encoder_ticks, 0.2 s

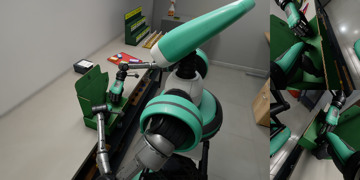R joints 40 52 -44 113 86 -73 -46, 400 -119 887, 2 -1 -100, 0 100 -1, 18, tips 15 36 123, 21 69 125, 4 69 125, -13 68 121, -28 67 110. L joints 33 40 -47 120 54 -67 -19, 399 35 865, 11 2 -99, -29 96 -1, 96, tips 16 10 123, 21 -106 124, 4 -107 125, -13 -107 122, -28 -104 102. Torso joints 273. Base. Camera 27 545 1594, 28 -72 -63, -92 -39 3
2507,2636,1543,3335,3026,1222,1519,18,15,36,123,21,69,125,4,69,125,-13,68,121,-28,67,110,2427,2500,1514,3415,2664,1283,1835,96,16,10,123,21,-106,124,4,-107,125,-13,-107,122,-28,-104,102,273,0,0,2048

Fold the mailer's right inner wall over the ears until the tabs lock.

2509,2637,1544,3333,3027,1219,1520,2,18,57,114,20,52,120,4,60,122,-13,66,120,-28,67,109,2426,2496,1505,3401,2662,1278,1829,87,16,8,123,21,-106,124,6,-101,126,-13,-107,122,-28,-104,103,273,0,0,2048
